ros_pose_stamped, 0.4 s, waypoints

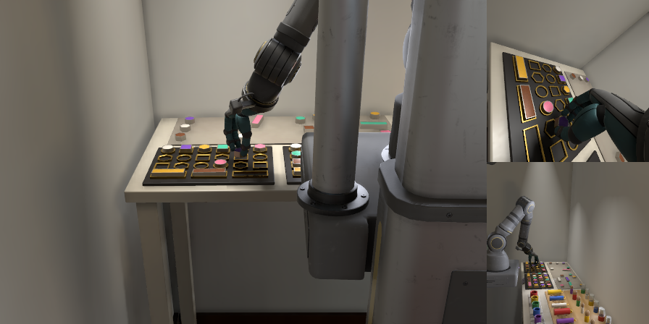R 273 303 47, 0 1 -100, 81 58 0, 19, tips 13 24 104, 18 56 105, 3 55 106. Base. Camera -618 224 430, 91 7 -42, 7 -100 -2
pose: {position: {x: 0.2733, y: 0.3034, z: 0.0473}, orientation: {x: -0.456, y: -0.890, z: -0.003, w: 0.001}}
gripper: {position: 0.0188}
thumb: {thumb_x: 0.0127, thumb_y: 0.0243, thumb_z: 0.1044}
index: {index_x: 0.0180, index_y: 0.0562, index_z: 0.1049}
middle: {middle_x: 0.0030, middle_y: 0.0554, middle_z: 0.1056}
base: {forward: 0.0000, left: 0.0000, turn_left: 0.000}

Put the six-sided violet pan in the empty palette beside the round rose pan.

pose: {position: {x: 0.2716, y: 0.3035, z: 0.0405}, orientation: {x: -0.453, y: -0.891, z: -0.003, w: 0.002}}
gripper: {position: 0.0033}
thumb: {thumb_x: 0.0123, thumb_y: 0.0315, thumb_z: 0.1025}
index: {index_x: 0.0178, index_y: 0.0523, index_z: 0.1040}
middle: {middle_x: 0.0032, middle_y: 0.0515, middle_z: 0.1045}
base: {forward: -0.0001, left: 0.0001, turn_left: 0.000}
